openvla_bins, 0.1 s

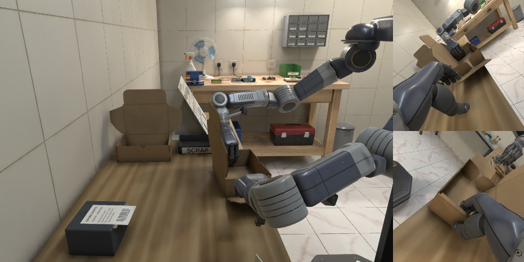R 132 115 1076, 2 95 32, 24 31 -92, 3, tips 15 38 123, 23 57 124, 5 56 125, -12 54 121, -27 56 109. L 141 184 663, 0 73 68, 5 68 -73, 57, tips 15 -13 125, 21 -85 126, 4 -85 125, -12 -86 122, -26 -84 110. Base. Camera 1289, -1 -95 -32

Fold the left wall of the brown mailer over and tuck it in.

128 128 128 128 128 128 0 128 128 128 128 127 128 128 128 128 128 128 128 128 128 128 134 134 132 124 125 127 126 128 128 128 128 130 128 128 128 128 127 129 128 128 128 128 128 128 128
